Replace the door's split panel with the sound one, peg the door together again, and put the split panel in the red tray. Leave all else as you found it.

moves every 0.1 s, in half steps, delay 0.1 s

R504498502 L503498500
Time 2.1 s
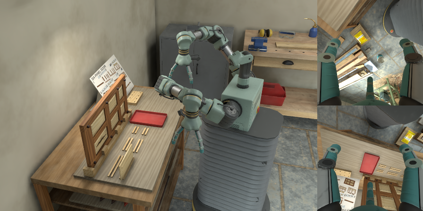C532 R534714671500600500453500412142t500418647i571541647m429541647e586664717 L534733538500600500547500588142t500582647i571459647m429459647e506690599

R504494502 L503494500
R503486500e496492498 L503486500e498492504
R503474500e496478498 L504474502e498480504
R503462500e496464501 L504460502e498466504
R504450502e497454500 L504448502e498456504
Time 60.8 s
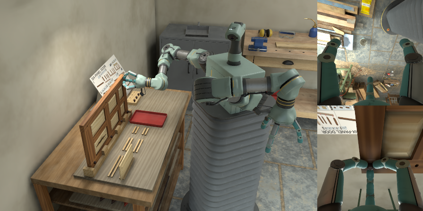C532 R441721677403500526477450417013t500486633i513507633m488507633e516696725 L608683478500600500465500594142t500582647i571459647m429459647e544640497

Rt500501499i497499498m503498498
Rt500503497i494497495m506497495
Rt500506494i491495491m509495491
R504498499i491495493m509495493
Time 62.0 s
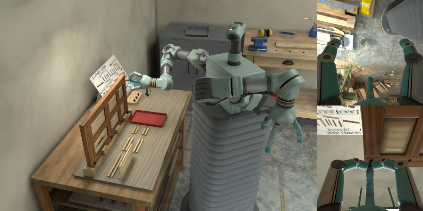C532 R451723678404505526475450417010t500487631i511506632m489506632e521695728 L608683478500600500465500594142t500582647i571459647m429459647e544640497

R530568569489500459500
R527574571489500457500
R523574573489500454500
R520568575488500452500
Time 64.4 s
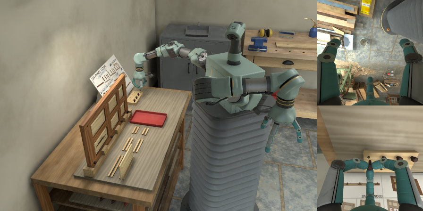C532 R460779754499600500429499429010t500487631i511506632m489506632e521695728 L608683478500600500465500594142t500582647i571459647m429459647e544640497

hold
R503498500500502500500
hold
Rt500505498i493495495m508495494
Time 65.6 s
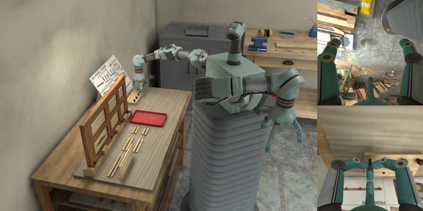C532 R459783754500600500429500430010t500486632i511506632m489506632e519698726 L608683478500600500465500594142t500582647i571459647m429459647e544640497

R502510499
R503512497
R503512497
R503510500
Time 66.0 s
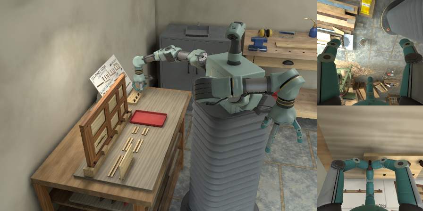C532 R459785754500600500429500430010t500486632i511506632m489505632e518700725 L608683478500600500465500594142t500582647i571459647m429459647e544640497

R503506500
hold
hold
hold
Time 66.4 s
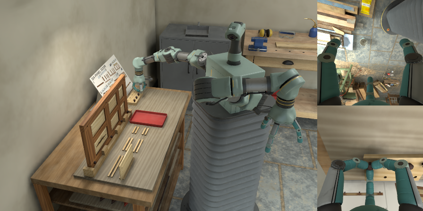C532 R459787754500600500429500430010t500486632i512506632m489505632e518701725 L608683478500600500465500594142t500582647i571459647m429459647e544640497

hold
hold
R502494496
hold
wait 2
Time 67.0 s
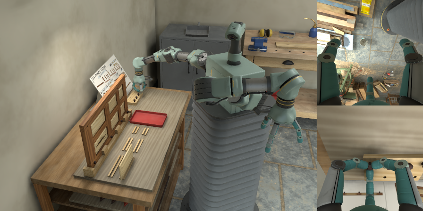C532 R459787754500600500429500430010t500486632i511506632m489505632e518700725 L608683478500600500465500594142t500582647i571459647m429459647e544640497

Rt500504498i495497497m506497496
Rt500501499i498499499m502499499
Rt500499500i501500500m499500500
Rt500498500i502501500m498501500
Rt500497500i503502500m497502500
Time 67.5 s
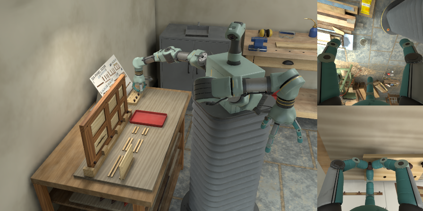C532 R459786754500600500429500430013t500485632i513506632m488506632e518700725 L608683478500600500465500594142t500582647i571459647m429459647e544640497

Rt500496500i504502500m496503500
Rt500494500i505504500m494504500
hold
hold
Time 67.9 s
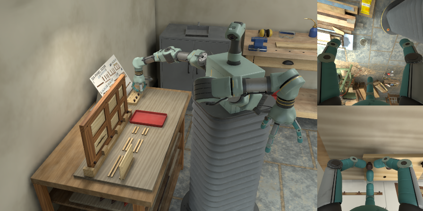C532 R459787754500600500429500430025t500479632i518510632m483510632e518700725 L608683478500600500465500594142t500582647i571459647m429459647e544640497

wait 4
R503498497
R503494497
R503480497
R505460496
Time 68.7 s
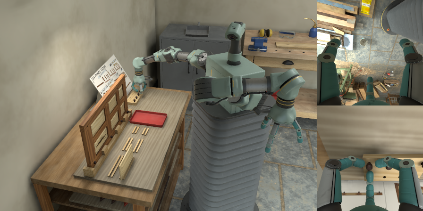C532 R459786754500600500429500430027t500478632i519511632m481510632e518700725 L608683478500600500465500594142t500582647i571459647m429459647e544640497

R508442485
R516432470500502500500
R520430456500504500500
R522434449500506500500
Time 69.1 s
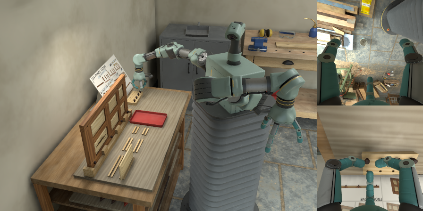C532 R461776750500600500428500431027t500478632i519511632m481510632e524692730 L608683478500600500465500594142t500582647i571459647m429459647e544640497

R521442450500506500500
R517452459500506500500
R514464470
R510474478
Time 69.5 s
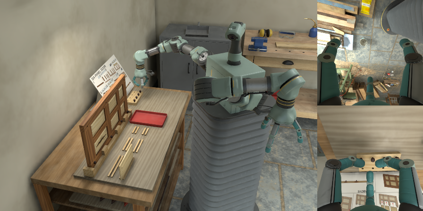C532 R463768743500600501426500433027t500478632i519511632m481510632e529685734 L608683478500600500465500594142t500582647i571459647m429459647e544640497

hold
hold
hold
hold
B501501496
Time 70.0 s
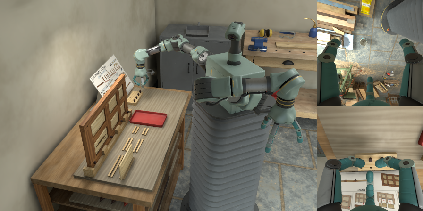C532 R464767742500600500426500433027t500478632i519511632m481510632e530684734 L608683478500600500465500594142t500582647i571459647m429459647e544640497

B504503487
B507506473
B510508460
B514510449
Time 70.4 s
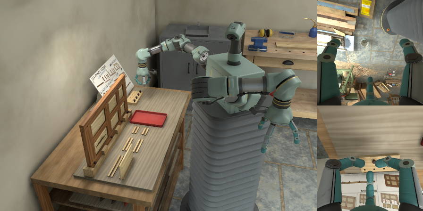C532 R471767747500600500422500438027t500478632i519511632m481510632e538684736 L600683476500600500471500596142t500582647i571459647m429459647e534640498

B517512440
B519514432
B520515426
B521515424
